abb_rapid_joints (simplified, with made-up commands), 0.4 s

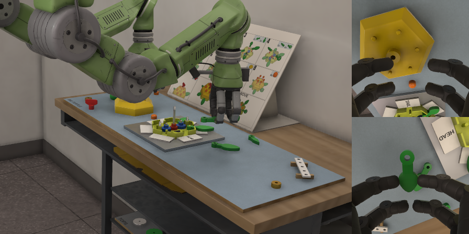R joints -6 -2 45 73 113 156 57, 505 -158 88, 0 -1 -100, 48 88 -1, 20, tips 18 -20 131, 18 16 131, -18 10 129, -18 -10 129. L joints 6 -4 50 64 130 145 -74, 507 209 65, -2 -12 -99, 97 -23 1, 41, tips 18 28 130, 18 -29 131, -18 -28 130, -18 29 131. Torso joints 722. Base. Camera -344 -1142 522, 55 77 -31, 82 -57 5
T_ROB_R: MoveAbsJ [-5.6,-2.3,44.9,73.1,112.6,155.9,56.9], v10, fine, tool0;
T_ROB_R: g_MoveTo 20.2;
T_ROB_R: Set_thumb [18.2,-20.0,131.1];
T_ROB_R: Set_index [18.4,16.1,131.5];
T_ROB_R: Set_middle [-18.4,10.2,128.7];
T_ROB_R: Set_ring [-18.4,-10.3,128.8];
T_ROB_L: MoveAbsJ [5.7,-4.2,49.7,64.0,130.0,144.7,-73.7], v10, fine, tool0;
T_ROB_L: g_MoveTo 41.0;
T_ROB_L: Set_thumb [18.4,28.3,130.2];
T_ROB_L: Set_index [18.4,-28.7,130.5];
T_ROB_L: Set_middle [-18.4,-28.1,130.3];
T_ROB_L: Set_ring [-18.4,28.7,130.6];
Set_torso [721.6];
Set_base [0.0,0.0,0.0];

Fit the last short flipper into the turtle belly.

T_ROB_R: MoveAbsJ [-14.2,-8.1,54.9,67.6,115.9,152.6,22.7], v200, fine, tool0;
T_ROB_R: g_MoveTo 5.0;
T_ROB_R: Set_thumb [18.2,-14.6,128.1];
T_ROB_R: Set_index [18.4,8.7,127.5];
T_ROB_R: Set_middle [-18.4,8.6,127.5];
T_ROB_R: Set_ring [-18.4,-9.1,127.3];
T_ROB_L: MoveAbsJ [12.5,-11.2,62.5,54.8,127.1,140.3,-125.5], v200, fine, tool0;
T_ROB_L: Set_thumb [18.4,28.2,130.2];
T_ROB_L: Set_index [18.4,-29.6,130.4];
T_ROB_L: Set_middle [-18.4,-27.4,129.6];
T_ROB_L: Set_ring [-18.4,28.1,130.9];
Set_base [0.1,-0.1,0.0];
